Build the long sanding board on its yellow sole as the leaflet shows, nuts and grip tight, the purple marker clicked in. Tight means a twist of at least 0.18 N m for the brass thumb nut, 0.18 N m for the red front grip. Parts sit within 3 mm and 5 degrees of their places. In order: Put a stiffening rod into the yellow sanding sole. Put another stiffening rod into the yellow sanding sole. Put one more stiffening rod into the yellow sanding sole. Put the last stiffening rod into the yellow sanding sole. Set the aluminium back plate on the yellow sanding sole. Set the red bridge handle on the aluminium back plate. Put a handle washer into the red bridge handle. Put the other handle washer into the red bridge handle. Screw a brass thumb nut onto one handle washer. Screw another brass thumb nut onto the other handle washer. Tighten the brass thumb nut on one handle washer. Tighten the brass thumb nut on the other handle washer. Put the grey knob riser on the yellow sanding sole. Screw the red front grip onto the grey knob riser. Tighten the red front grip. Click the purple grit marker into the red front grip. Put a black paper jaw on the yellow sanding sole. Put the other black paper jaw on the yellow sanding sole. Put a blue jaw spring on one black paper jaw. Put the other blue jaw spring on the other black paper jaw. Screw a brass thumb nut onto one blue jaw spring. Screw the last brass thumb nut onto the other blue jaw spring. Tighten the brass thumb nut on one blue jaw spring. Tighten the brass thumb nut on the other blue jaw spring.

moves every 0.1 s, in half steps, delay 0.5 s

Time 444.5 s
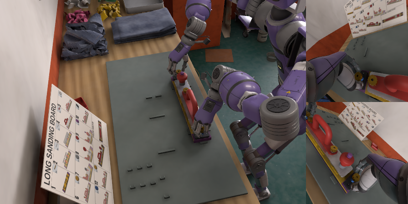C545 R516715517501600501420501440033t515523624i524571625m506571625r490540566e556643599 L532715427499600501555500584033t515477624i524429625m506429625r490460566e574650378

R500500500
hold
hold
hold
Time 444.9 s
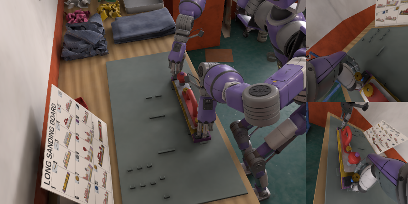C545 R516715517500600501458501409033t515523624i524571625m506571625r490540566e558640600 L532715427500600500508500600033t515477624i524429625m506429625r490460566e564645387

Rt500503500i500497500m500497500 L497502501t500498500i500502500m500503500e496488505
Rt500504500i500496500m500495500 Lt500496500i500504500m500505500e494482508
Ri500496500 L499498502m500505500
R498498499t500504500i500495500m500495500 L499498502503502499500t500497500i500504500m500505500e501484503
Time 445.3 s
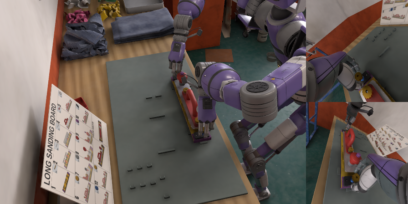C545 R516715517500600500463500407033t515523624i524571625m506571625r490540566e558640600 L532715427500600499503501600033t515477624i524429625m506429625r490460566e562644389

R498502499501502498500t500503500i500496500m500495500e498510504 Lt500497500i500504500m500505500e502488501
R498500499500504500500t500503500i500495500m500495500e505518504 L500500500500504500500t500497500m500505500
R501504503500510500500t500499500i500495500m500495500e508518506 L502502501498510499500t500497501i500504501m500501500
R502498501500518500500t501502499i500499499m500498499e507510503 L500498500500520500500t500502500i500504500
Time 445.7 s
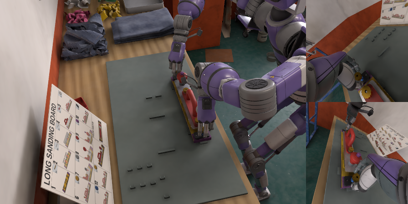C545 R516715517500600500463500407027t515526624i524568625m506568625r490540566e558641600 L532715427500600499503501600028t515475624i524432625m506432625r490460566e561642390

R502500501501540498500t501511497i499495498m500495497r500500498 L500500500500540500500i500505500m500500499
R502502501500560500500t502519495i498492497m499491496r500500497 L500500500500560500500t500494499i499502499m500504499
R502500501500574500500t502520494i498490497m499489495 L502500501500572500500t501485497i499505498m500507498r500499498
R500500500500584500500i498490497r500500497 L501500503502582501500t501478494i498509497m499511496r500500497
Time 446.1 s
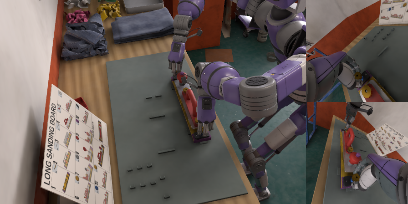C545 R516715517500600500461500408020t515528624i524563626m506563626r490540566e558643600 L532715427500600500506500600021t515472624i524436625m506436626r490460566e561640390

R498500499500592500500m500488495r500500497 L500500500502592501500t501478493i498511496m499511495
R498500499501600503500i498489497m500489496 L500500500502598501500i498512496m499512495r500500497
R498500499501604503500r500500497e421510433 L500500500500602500500i498511496r500500497e603522433
R499500497500608500500 L502500501500606500500m500511496
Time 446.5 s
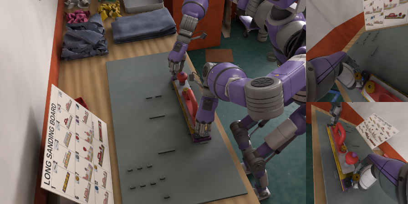C545 R516715517501600500433501425017t515530624i524563625m506563625r490540564e560645601 L532715427501600500538500592019t516472624i524438626m506437625r490460566e564638387

R498500499500604500500r500501497e421512409 L500500500502604501500r500500497e609526453
R498500499502598501500 L500500500502598501500
R498500499503590499500e447512419 L501500498502590501500
R498502499501580498500i499491497r500501499e458488428 L501502498502580501500t501479493r500499498
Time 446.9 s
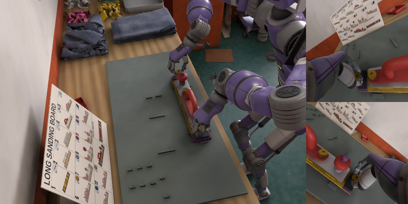C545 R516715517500600500401500484017t515530624i524562625m506562625r490540561e553648596 L532715427501600500588499548016t516470624i524439625m505438625r490460562e578637376

R500502500501572498500e466470434 L500500500502570501500
R500500500501566498500e474460446 L501500498500564500500e496488500
R498500499501560498500r500501499e480462451 L498500499500558500500t500479493r500499499e493504501
R498500499501538498500 L498500499500538500500
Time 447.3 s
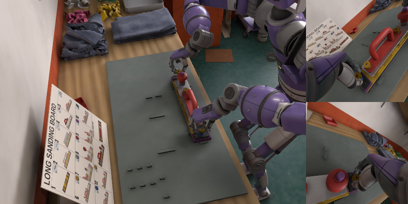C545 R516715517499600499416500555017t514530624i524562625m506562625r490541557e537651579 L532715427501600499597499477016t516470624i524439625m505438625r490460559e598642366

hold
Lt499482494i499509497m501509496r500499499
Lt500480493i498510497
Rt503515496i498494498m500493497 Lt499487496i499506498m500506497
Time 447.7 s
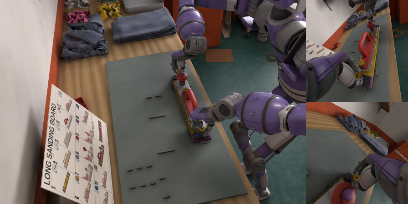C545 R515715517499600500453500588017t514530624i524561625m506562625r490542557e530646566 L532715427500600500574500433016t516470624i524439625m505438625r490459557e602639365

Rt501505499i499498499m500497499e499488493 Lt500495499i499502499m499502499
R500500500500498500500t500499500i500501500m500501500 L500500500500498500500t500501500i500499500m499500500r500501501e502506496
R501500498500492500500t500499500m500501500e500480496 L500500500500492500500t500501500i500499500m499499500e507512494
R501502498500482500500t500498500i500502500m500502500e501478498 L500502500500482500500t500501500i500498500m500498500e510514498
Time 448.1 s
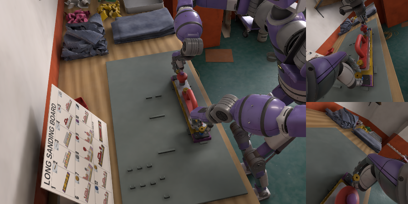C545 R515715517500600500464500593017t514530624i524561625m506562625r490543556e529644563 L532715427500600500566500425017t516471624i524439625m506438625r490457556e601640365

R500500500500462500500t500498500i500502500m500502500 L500502500500462500500t500502500i500498500m500498500
R500500500500442500500t500494500i500507500m500506500r500499502 L502502501501442498500t500505500i500494500m500494500r500500501
R500500500500430500500t501496500i500507500m500507499r500499505 L500500500500432500500t500506500i500493500m500493500r500501505
R501500503500420500500r500497506 L500500500500420500500t500503500r500502506e496538500
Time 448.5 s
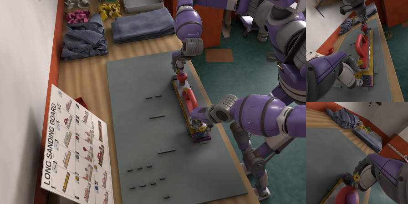C545 R515715517500600500462500593020t513528624i524563625m506563626r490543556e529642562 L532715427500600500567500426019t516472625i524438625m506437626r490458556e601640365

R501500503500414500500m500502500r500498506 L497498501499410502500m501497500r500502506
R502500501498408499500r500499505 L498498499499404502500r500501505
R502502501498398499500t501499500r500500504 L497498501499398502500r500500503
R502500501498394499500e590538611 L499500502500394500500e399518544
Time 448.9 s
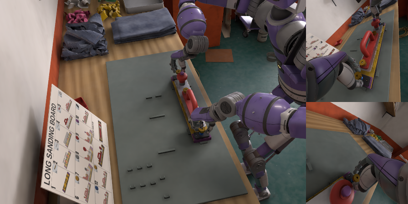C545 R515715517500600500435500576028t513525624i524567625m506568626r490542557e530639565 L532715427501600500587499450027t516476625i524434625m505433626r490458557e603643365

R501500503500392500500 L499500502500392500500
R498500505499400502500 L500500500498398499500r500500501e402520561
R499500502497410501500 L500502500497408497500e414504558
R499500502498416499500 L500502500497416497500e424478556
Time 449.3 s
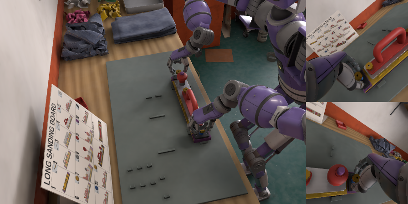C545 R516715517501600500402501522033t514523624i524571625m506572625r490540564e537637578 L532715427500600500599500513033t516478625i524429625m506429626r490460565e598649366

R497500501498426499500 L500500500498426499500e440466550
R496498500496434498500e499486502 L501500498498432499500e451460544
R497498501498440499500e496500498 L503500499499438497500e463464538
R497498501498458499500 L502500501499456497500e474474528
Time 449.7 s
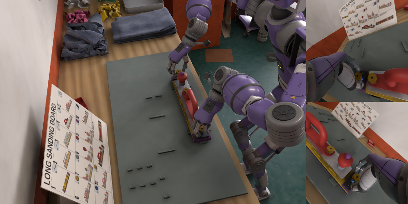C545 R516716517500600501414501449033t515523624i524571625m506571625r490540566e554642597 L532715427499600501564500577033t516478625i524429625m506429626r490460566e578654376

L500500500
R500500500500496500500
hold
hold
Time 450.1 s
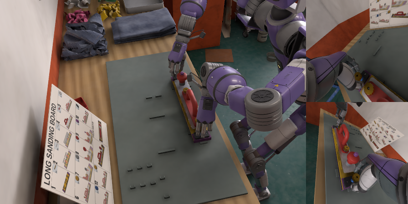C545 R516715517500600500451501413033t515523624i524571625m506571625r490540566e558639600 L532715427499600500516500599033t516478625i524429625m506429626r490460566e565648385

R500502500t500501500i499499500m500498500 Lt499497500i500501500m500502500
R503502499t500504500i499495500m500495500 Lt499494500i500504500m500506500e499490502
R503500499500502500500e504510506 Le498482504
Rt500504500i500495500m500495500e506514507 L499500502500502500500t500494500i500504500m500506500
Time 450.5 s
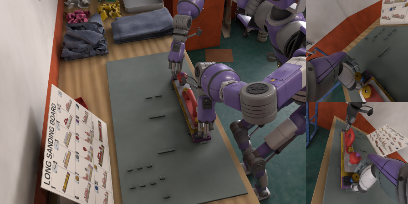C545 R516715517500600500463500407033t515523624i524571625m506571625r490540566e558640600 L532715427500600500503500600033t516478625i524429625m506429626r490460566e562645389

R499502502500502500500t500503500i500495500m500495500 L500500500t500497500i500504500m500506500e498488504
R500500500500504500500t500503500i500496500m500495500e504508502 L500500500500504500500t500500499i500504500m500506499
R500500500500508500500t500503500i500498500m501500500e506512505 L500498500500510500500i500504500m500500499
R502502501500518500500m500498499e510516507 L502500501500518500500i500505500
R502500501500540500500t501510498i499495499m500495498r500501498 L499498502500540500500t500498500i499500500m500502500
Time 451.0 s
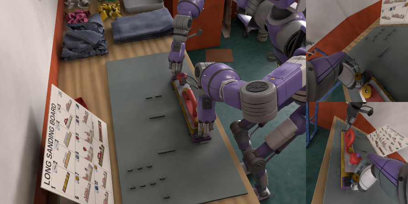C545 R516715517500600500463500407027t515525624i523567625m506567625r490540566e558641600 L532715427500600500503500600025t515473625i524432625m506433626r490460566e562643389

R502500501500560500500t502517495i499491497m499490496r500500497e510528507 L500500500500560500500t501490498i499503498m500506498r500500498e526484477
R500500500500574500500t502519493i499489496m500489495 L500500500500574500500t502484496i498506497m500509497r500500497
R500500500500586500500t503519493i499488496m500487495r500500497 L500500500500584500500t501483495i499508497m500509496
R498500499500594500500t503518494r500500497 L500500500502592501500t501481494i499509498m499510496r500500497
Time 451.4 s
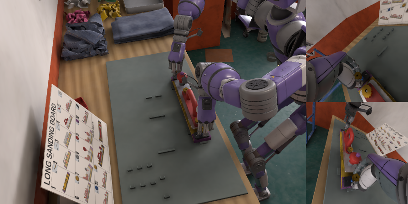C545 R516716517500600500460500408021t515528624i524564626m506564626r490540566e559643601 L532715427500600500507500600021t515473624i524437625m506437626r490460566e562642389

R499500497500598500500e437510451 L500500500502596501500t501480494r500500497
R501500498502604501500r500500497 L502500501500602500500e603508433
R501500498502604501500 L502500501500604500500r500500497e611524441
R499500497502604501500 L500500500500604500500
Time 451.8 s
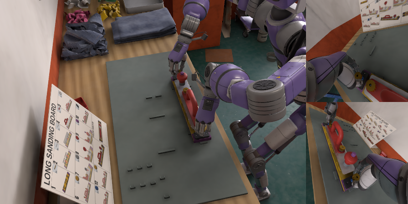C545 R516716517501600500428500430017t515531624i524563625m506564625r490540563e560647602 L532715427500600500544500590018t516471624i524438625m506438625r490460565e567639385

R499500497503598499500t503520494i497491497m499489496r500501498e432516414 L500500500502598501500t500481494i498509497m500510496r500499497
R501500498501590498500e445500418 L502502501503590499500
R501500498501582498500e455478425 L502502501503580499500
R501500498503572499500t504520493r500501499e464466435 L500500500502570501500r500499498
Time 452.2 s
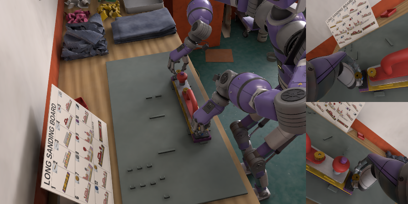C545 R516716517500600499400500494017t515530624i525562625m507562625r490540560e549650593 L532715427500600500592500540017t516470624i524438625m505438625r490460561e583639373

R500500500503564499500e473462444 L500500500500564500500e497488503
R500500500501558498500e481464454 L500500500500558500500e497506501
R500500500501538498500i499490497r500501499 L500500500500540500500r500498499
R499500497501516498500
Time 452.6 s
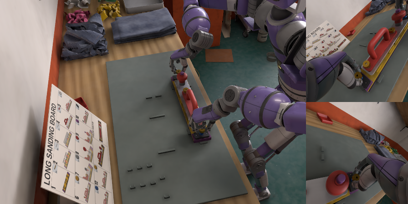C545 R516715517500600499420500560017t515530624i524562625m506562625r490541557e535652576 L532715427500600499595499470017t515470624i523438625m505438625r490459558e600640366

hold
hold
Rt502511497i499494498m500494497e498486495 Lt500489497i499505499m500506498
R500500500501496498500t500501500i500499500m500499500 L500500500500498500500t500499500i500501500m500501500
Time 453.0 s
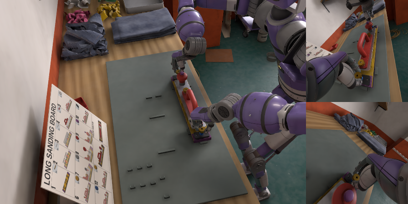C545 R515716517499600500457500590017t515530624i523562625m506562625r490542557e529645564 L532715427500600500571500430017t515470624i523438625m505438625r490458556e601638366

R500500500501492498500t500499500i500501500m500501500e501480498 L500500500500492500500t500501500i500499500m500499500e509512500
R501500498498482499500t500499500i500502500m500502500e503478503 L500502500500482500500t500501500i500498500m500498500e510516493
R501500498498462499500t500499500i500502500m500502500 L500502500500462500500t500501500i500498500m500498500
R500500500500444500500t500498500i500503500m500502500 L500502500500444500500t500502500i500497500m500497500
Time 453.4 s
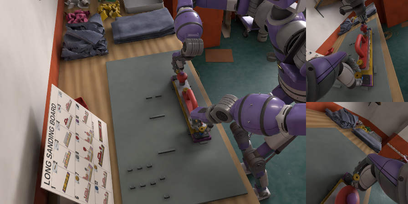C545 R515715517499600500464500593017t515530624i524562625m506562626r490543556e529645563 L532715427500600500566500425017t515470624i523438625m505438625r490456555e600638366

R500500500500434500500t500494500i499507500m500507500r500499503 L500500500500434500500t500506500i500494500m500493500r500502503
R500502500500424500500m500507499r500498506 L500500500500422500500m501494500r500503506e496532500
R502500501500414500500t500497500i499504500m500505499r500497507 L498498499500412500500t501503500i500496500r500502507
R502500501500404500500i500501500m500501500r500498506 L497498501499404502500r500502506
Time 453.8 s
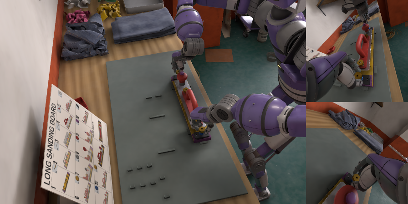C545 R515715517499600500458500591021t515528624i525563625m506564626r490543556e529641562 L532715427500600500571500429020t515472624i524437625m505436626r490456555e602640365

R502500501500398500500r500500504e571512600 L497498501499398502500r500500505e413508531
R501500503500394500500r500500503e587526608 L499500502499392502500
R500500504498394499500e595532596 L499500502500392500500r500500502
R498500504498398499500r500500501 L499500502498398499500
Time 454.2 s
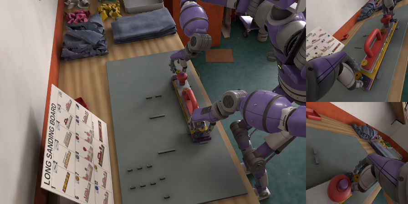C545 R515716517500600500421500562031t515524624i524570625m506570626r490542558e532639570 L532715427501600500595499468031t514477624i523431625m505430626r490458558e602644365

R498500504498406499500 L500500500496406498500e417516557
R499500502498416499500 L500502500499414497500e429490555
R497500501498426499500 L500502500499424497500e441472552
R497500501498434499500 L500500500497434497500e453466545
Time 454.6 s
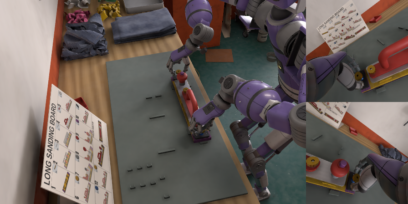C545 R516716517500600501400500494033t515523624i524571625m506571626r490540565e545641589 L532715427500600501592500539033t515477624i524430625m506429626r490460565e587647370

R497498501497438501500e496494498 L500498500499438497500e460458543
R498500499498456499500 L503500499499454497500
R498498499498480499500 L500498500500480500500e489484515
hold
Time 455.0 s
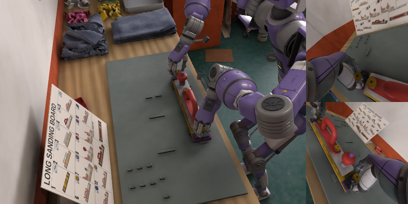C545 R516716517500600501427501432033t515523624i524571625m506571626r490540566e558642600 L532715427499600501546500589033t515477624i524430625m506429626r490460566e570649381

R502500501
Ri500498500m500498500 Lt500499500i500501500m500502500
Rt500504500i500495500m500495500 Lt500495500i500505500m500506500
Ri500495500m500494500e505508504 Le499500502
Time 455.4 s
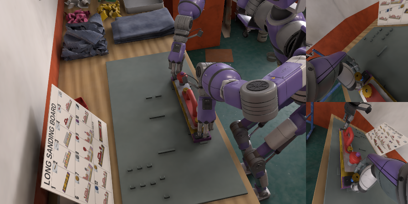C545 R516716517500600500461500408033t515523624i524571625m506571626r490540566e558640600 L532715427500600500505500600033t515477624i524430625m506429626r490460566e562643389

R502500501500502500500t500504500i500494500m500494500 L501500498t500495500i500505500m500506500
Rt500504500i500494500m500494500 L500500500500502500500t500495500i500505500m500506500
Rt500504500i500494500m500497500e505510504 Lt499500500i500505500m500506500e499500502
R500500500500502500500t500504500i500499499m500500499 L500500500500502500500i500505500m500501499
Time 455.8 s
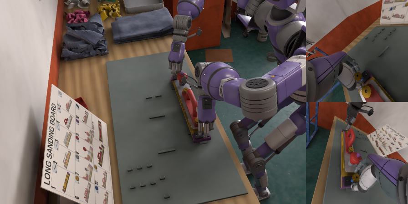C545 R516715517500600500463500407033t515523624i524570625m506571626r490540566e558640600 L532715427500600500503500600032t515477624i524430625m506429626r490460566e562641390

R501502503500508500500t500502500i499497499m500497499 L502500501500508500500t500494498i500502499m500504498
R499500502500516500500t501510497i499494498m500493497r500500498e506510505 L502500501500516500500t501484496i499505498m500507497r500500498e505498498
R500502500500534500500t502517495i498489497m500488496r500500497 L500500500500534500500t502479494i498508497m500510496r500500497
R502502501502554501500t502520493i498487496m500487495 L500500500500556500500
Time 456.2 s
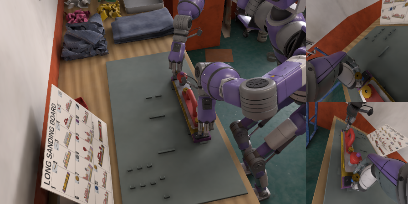C545 R516715517500600500463500407022t515527624i524565626m506565626r490540566e558641600 L532715427500600500503500600021t515473625i524436626m506436626r490460566e562641390

R502502501502568501500t502520493r500500497 L500500500500568500500i499509497r500500497
R500502500500580500500m499487495r500500497 L500500500500578500500t500480494m499510496r500500497
R500500500500592500500 L500500500500588500500t500478493i499510497e557480451
R500500500500598500500r500500497e444512459 L500500500500596500500m499510496r500500497
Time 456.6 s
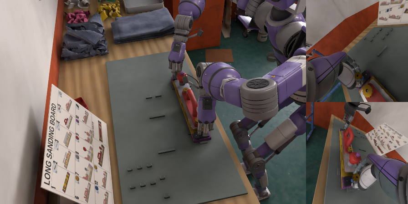C545 R516715517500600500457500410020t515529624i524563626m506564626r490540566e559643601 L532715427500600500509500600019t516472624i524437625m506438626r490460566e562641389

R499500502500602500500 L500500500500602500500
R498500499500604500500 L501500503502604501500r500499497
R500502500502608501500i497488496r500501498e414514408 L502500501502606501500e620542438
R500500500502600501500 L502500501502600501500
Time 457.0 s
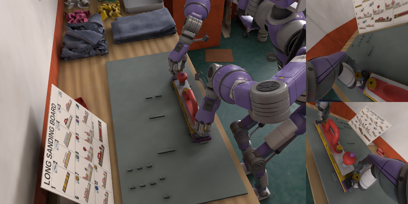C545 R516716517500600500421501438017t514531624i525562625m506564626r490540562e559646601 L532715427500600500554500584017t517471624i524438625m507439625r490460562e569639383

R500500500503594499500e443514417 L503502499501594498500t500480493i498510496m500511495r500499499
R500502500501584498500m501489495r500501499e456498427 L502502501501584498500
R500502500501574498500e464474435 L502502501503574499500
R502500501503566499500e471464443 L501500498502564501500r500499499
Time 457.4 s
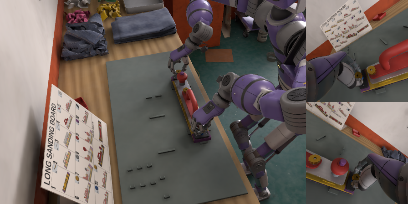C545 R516716517500600499400500507017t515530624i525562625m505562626r490540559e545649589 L532715427500600499596500527017t517470624i524438625m506438625r490460559e587637371

R500500500501560498500r500501499e480464453 L501500498500558500500e495500502
R500500500500544500500e487472466 L500500500500544500500
R500500500500520500500t503518494i498490497m499490496 L500500500502522501500
Rt504516495i499491497m499491496
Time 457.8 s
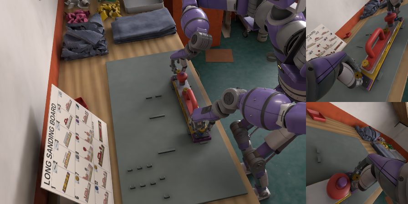C545 R515716517500600499427500568017t515530624i524562625m505562625r490541557e533651573 L532715427501600499592499460016t516470624i524438625m506438626r490458557e601639365

Rt504514496i499492498m499492497
R500500500500500500500 Lt500481494i498510497
Rt501507499i499496499m500496499 Lt500491498i499505499m500505498
R500500500500498500500t499500500i499500500m501500500e499490497 Lt500501500i500499500m500500501e502510496
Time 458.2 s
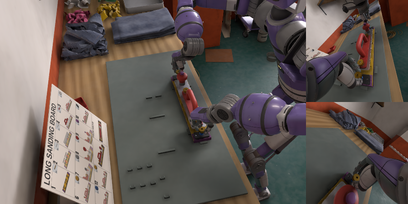C545 R515716517500600500462500592017t514530624i524561625m507562625r490543556e529644563 L532715427500600500568500427016t516470624i524438625m506438625r490457556e601638366

R500500500500494500500t499499500i499501500m500501500e500482496 L502500501498494499500m500499500
R501500498500488500500t500499500i500502500m500502500e501480498 L502500501500488500500t500501500i500498500m500498500e510510498
R501502498500472500500t500499500i500502500m500502500 L502502501500472500500t500501500i500498500m500498499e511518494
R502502501500450500500t500497500i500503500m500503500e510484522 L502502501501450498500t500503500i500497500m500497500
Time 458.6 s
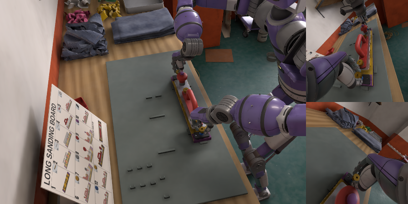C545 R515716517500600500464500593017t515530624i525561626m506562625r490543556e529644563 L532715427500600500566500425016t516470624i524438625m506438625r490457556e601638366

R502498501500436500500t500494500i499508499m500507499r500498504 L500500500500436500500t500506500i500494500m500492500r500501504
R500498500500426500500t501496500r500499505 L500498500500426500500t499504500m501493499r500501505
R500500500500418500500i500504500m500504500r500499505 L498500499500416500500m501496499r500501506e480528506
R499500502498410499500r500499506 L497498501499408502500r500501505
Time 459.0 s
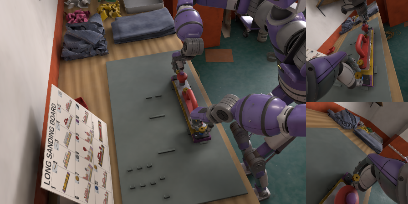C545 R515716517500600500460500591021t514528624i524563626m506564626r490543556e529641562 L532715427500600500569500428021t516472625i524436625m506436626r490457556e602640365

R500500500498404499500m500499500r500499505e564518600 L497498501499402502500m500501500r500501505e425514525
R502502501498396499500r500499504e582534610 L497500501500396500500
R501500503499394502500e593536604 L497500501500394500500
R498498504499396502500 L499502502498394499500
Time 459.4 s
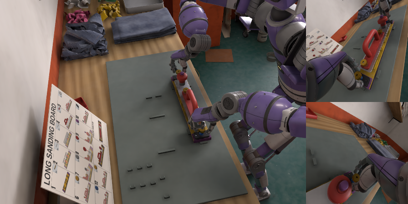C545 R516716517500600500425500566032t514523624i524570625m506570625r490541559e532638568 L533715427501600500593499463031t515477625i524431625m506429626r490458559e603644365

R498500504498404499500 L500500500496402498500e409518560
R499500502496410498500 L502502501497410497500e421498558
R497498501496420498500 L502502501499420497500e436478554
R497498501498432499500 L500500500499430497500e450466547
